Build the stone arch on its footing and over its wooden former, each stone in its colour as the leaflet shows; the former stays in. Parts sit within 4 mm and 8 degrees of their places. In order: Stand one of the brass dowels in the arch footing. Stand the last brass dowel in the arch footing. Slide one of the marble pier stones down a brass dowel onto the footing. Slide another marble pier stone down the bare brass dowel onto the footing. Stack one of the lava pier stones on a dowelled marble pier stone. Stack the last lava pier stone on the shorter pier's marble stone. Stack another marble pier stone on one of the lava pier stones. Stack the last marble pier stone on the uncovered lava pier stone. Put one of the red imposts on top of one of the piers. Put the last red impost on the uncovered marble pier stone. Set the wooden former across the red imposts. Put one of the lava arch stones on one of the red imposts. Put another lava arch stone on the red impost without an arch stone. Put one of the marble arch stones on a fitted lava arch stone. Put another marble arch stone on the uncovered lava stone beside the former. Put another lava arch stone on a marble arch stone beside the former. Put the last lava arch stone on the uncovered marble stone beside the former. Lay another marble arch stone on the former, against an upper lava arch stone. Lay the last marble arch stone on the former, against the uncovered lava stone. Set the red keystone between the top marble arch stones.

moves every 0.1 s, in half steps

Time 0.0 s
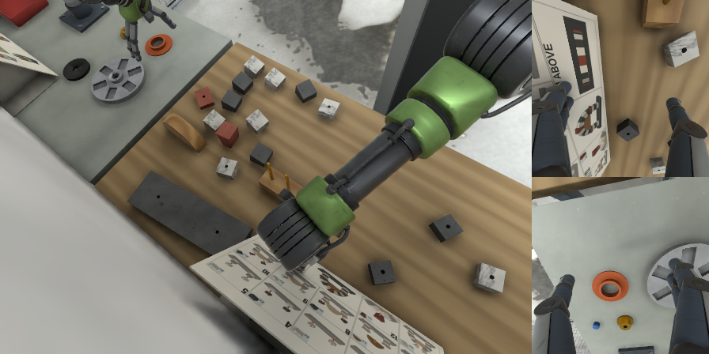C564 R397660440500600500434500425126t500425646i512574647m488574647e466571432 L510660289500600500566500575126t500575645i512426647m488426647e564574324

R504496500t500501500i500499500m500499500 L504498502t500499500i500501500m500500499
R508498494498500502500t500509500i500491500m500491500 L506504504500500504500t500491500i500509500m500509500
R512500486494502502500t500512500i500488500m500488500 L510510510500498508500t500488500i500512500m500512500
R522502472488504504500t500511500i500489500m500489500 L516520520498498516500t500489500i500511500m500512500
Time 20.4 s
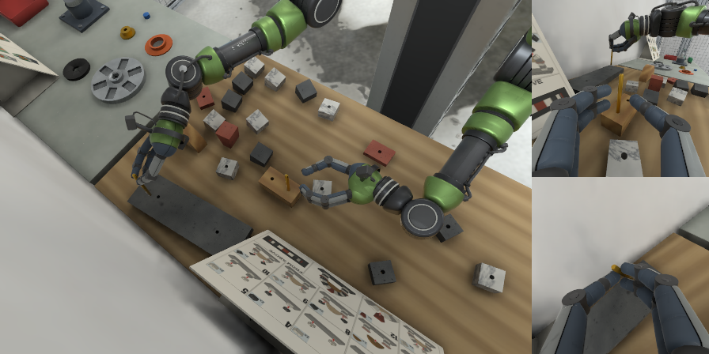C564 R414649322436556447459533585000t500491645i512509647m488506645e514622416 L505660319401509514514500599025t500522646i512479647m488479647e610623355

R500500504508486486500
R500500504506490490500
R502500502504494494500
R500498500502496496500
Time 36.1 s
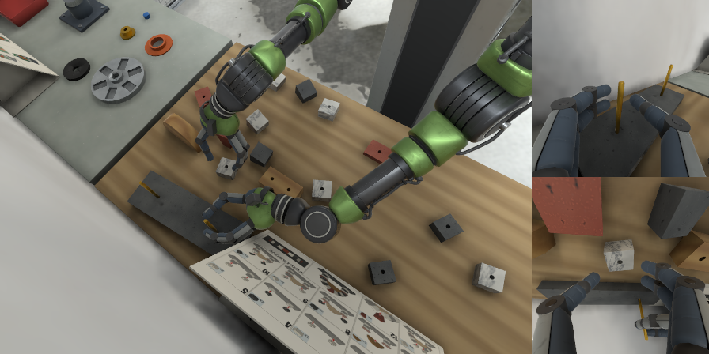C564 R454668340487591461594500467057t500462646i512537647m488536647e526623428 L452660297403508476476502597026t500522646i512479647m488479646e578617333

hold
R502524500
R502550500t500504500i500496500m500496500
R502558500t500512500i500488500m500488500
R502548500t500512500i500488500m500488500
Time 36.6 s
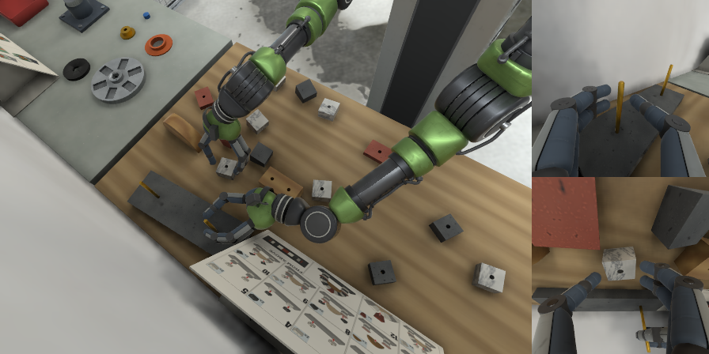C564 R454674340487591461594500467049t500466646i512533647m488533647e526623428 L452660297403508476476502597026t500522646i512479647m488479646e578617333

R502528500t500506499i500495499m500495499
Rt500513496i500490497m500490497
Rt500521492i500484495m500484495
Rt500522492i500483495m500483495
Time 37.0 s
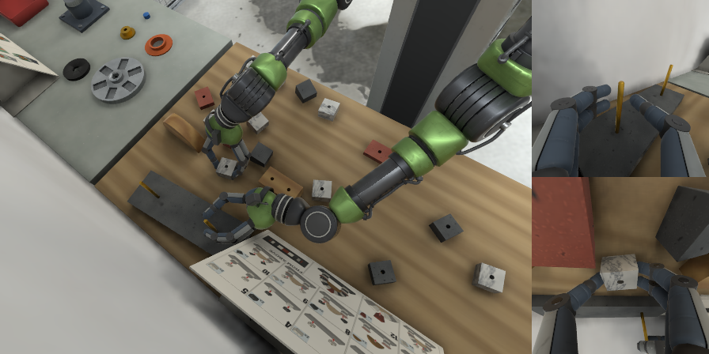C564 R454677339486591461594500467038t500472645i512528646m488528646e526623428 L452660297403508476476502597026t500522646i512479647m488479646e578617333

Rt500522492i500482495m500482495
Rt500521493
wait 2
R500472502 L512490510498500500500
R494442498 L522482520
R468408486500504500500 L532478532496502500500
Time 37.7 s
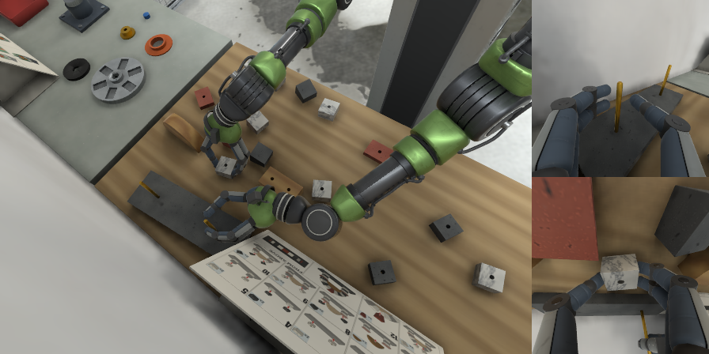C564 R454674339487591461594500467038t500473644i512528646m488528646e526623428 L453659298403508476476502597026t500522646i512479647m488479646e580618334

R440394473500510500500 L535480540496506500500t500504499i500497499m500497500
R411394461500514500500 L541480547492508500500t500512499i500489499m500488500
R393400453502516500500 L547482559488512500500t500516500i500485500m500485501
R383408450502518500500 L565478579482516500500m500488500
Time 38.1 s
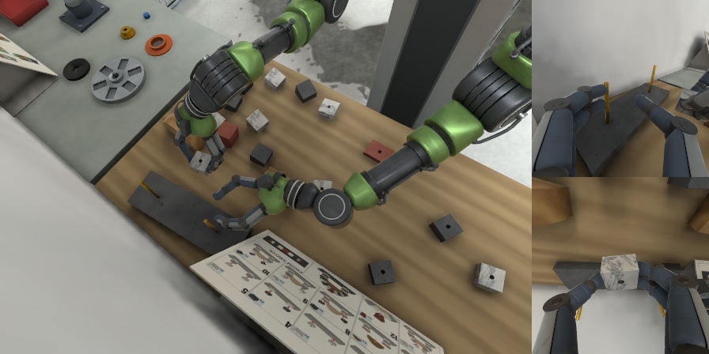C564 R441657334484591462592500461038t500473644i512528646m488528646e517623416 L460656306403508479480506598044t500532645i512470647m488470647e589621340

R381414448500518500500 L583474597476522498500
R385420449500516500500 L601470603470524498500t500502500
R391428455500514502500 L613470601464526496500
R414450463500512502500 L625474586456526495500
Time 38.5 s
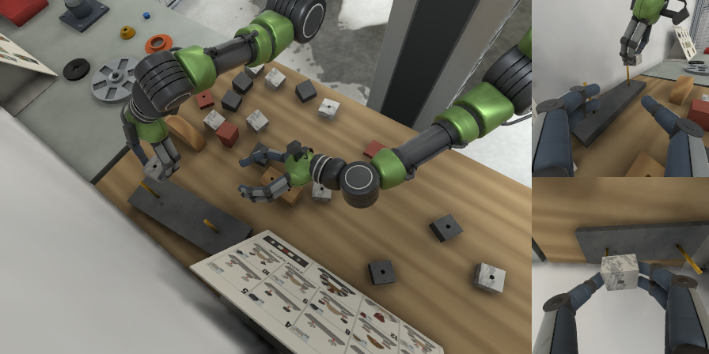C564 R421644325481591464588499452038t500473644i512528646m488528646e502618399 L475652322401507491493522597057t500538646i512464647m488464646e606623350

R436474475 L631482568450526493500
R462490484 L634500536444528489500
R480494492500502502500 L632516508440528485500
R492496496 L626532480438528481500
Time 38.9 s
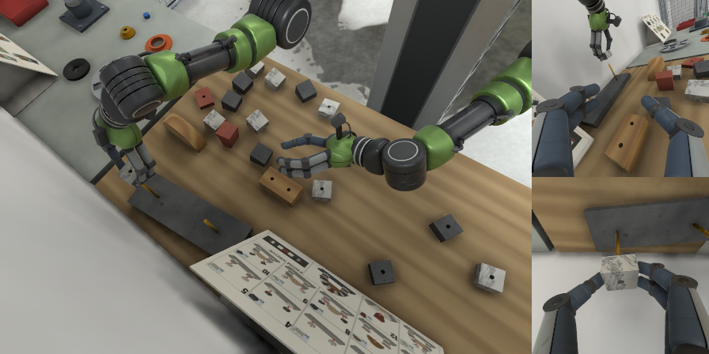C564 R412641321480591465586500449038t500473644i512528646m488528646e495614393 L497651331401513504510551585057t500538646i512464647m488463646e623621360

L620540462440528479500
L615542452442528475500
L611536449444530471500
L611528447444530465500
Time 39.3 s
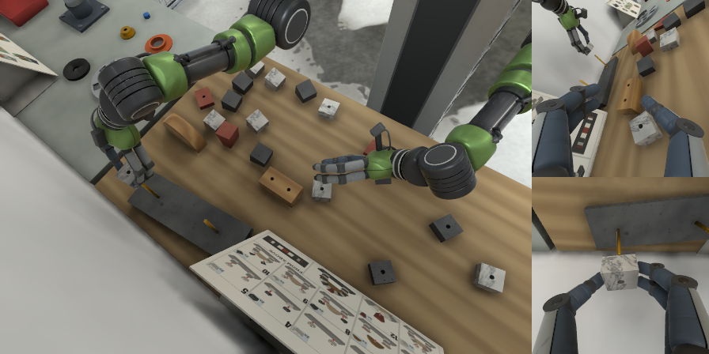C564 R411641321479591465586500449038t500473644i512528646m488528646e495614392 L517657324405529513531574560057t500538646i512464647m488463646e624619369

L611522443445528461500
L613518437447528459500
L615516428449528457500
L617514420453530455500
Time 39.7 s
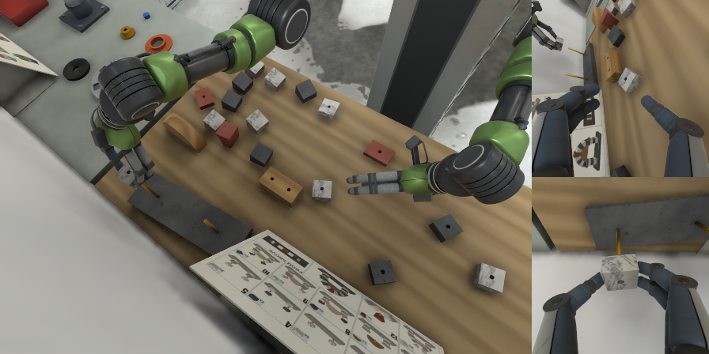C564 R411641321479591465586500449038t500473644i512528646m488528646e495614392 L536661314417554515556578528057t500538646i512464647m488463646e621619373

L619514416455530451500
L619510412459532449500
L619508408463532446500
L619504406467530444500
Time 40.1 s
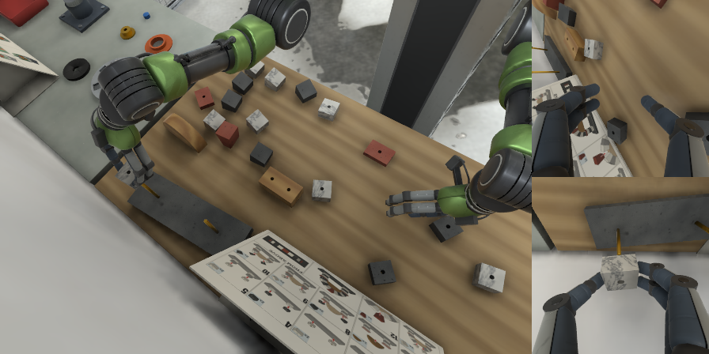C564 R411641321479591465586500449038t500473644i512528646m488528646e495614392 L557664300438578513578563498057t500538646i512463647m488463646e615620370

L619500404469530444500
L619498404473530442500
L617498404475530440500
L609498407479528440500
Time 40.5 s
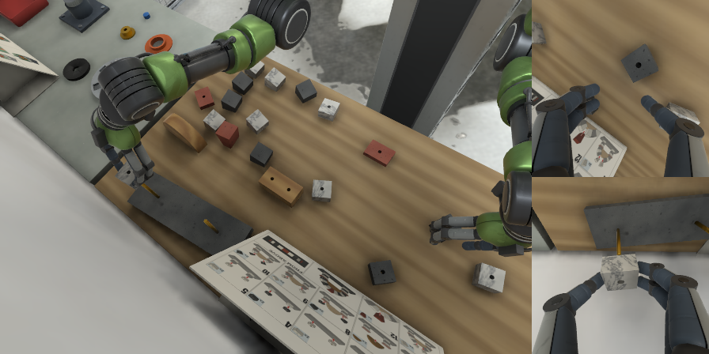C564 R411641321479591465586500449038t500473644i512528646m488528646e495614392 L577664284468594507591533475057t500538646i512463647m488463646e611622363

L599502413481524444500
L577510431487520454500
L555518451492514466500
L532518472494510480500
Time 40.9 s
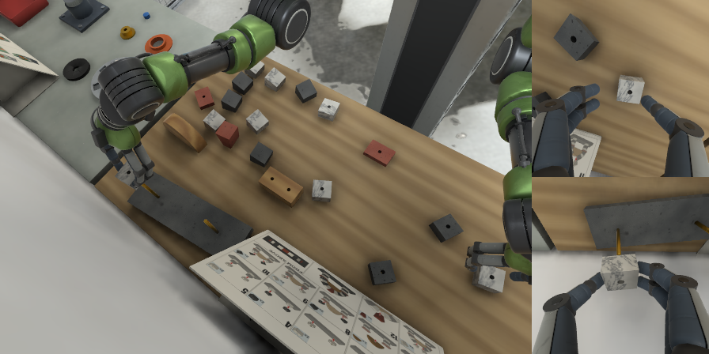C564 R411641321479591465586500449038t500473644i512528646m488528646e495614392 L592666271495600501592505462057t500538646i512463647m488463646e608623357

L518514484
L508506494498502496500
hold
hold
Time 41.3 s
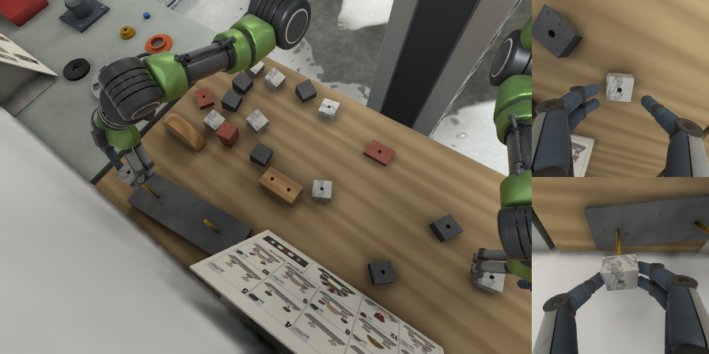C564 R412641321479591465586500449038t500473644i512528646m488528646e495614392 L594668269499600500592500460057t500538646i512463647m488463646e608623357

hold
hold
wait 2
R500514502498500498500
R500528502496500498500
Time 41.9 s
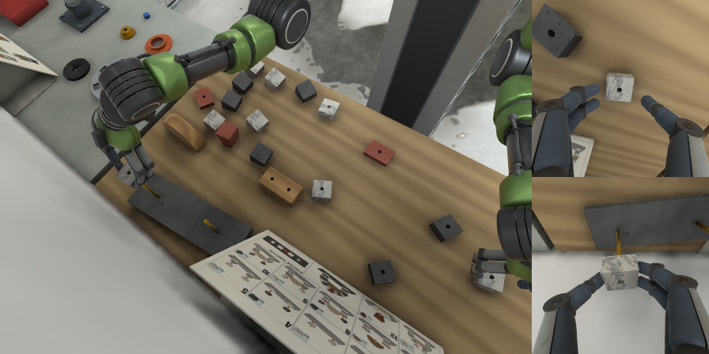C564 R411642321479591465586500449038t500473644i512528646m488528646e495614393 L594668269500600500592500460057t500538646i512463647m488463646e608623357

R500534502
R500526502
R500516502
R502510502
